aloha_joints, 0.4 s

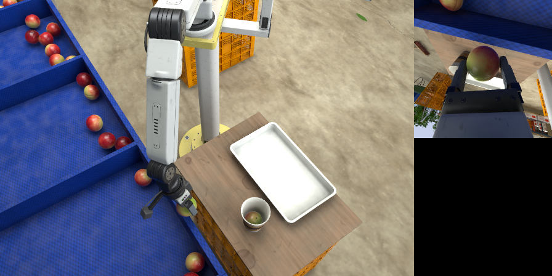R joints -4 66 76 25 37 -166, 652 88 171, 5 26 -96, -50 -83 -25, 57. Camera 1019 265 1151, -52 -14 -84, -22 98 -3
[-0.072, 1.155, 1.327, 0.443, 0.640, -2.896, 0.84]

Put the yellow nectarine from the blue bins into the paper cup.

[-0.314, 1.075, 1.536, 0.215, 0.269, -2.872, 0.82]
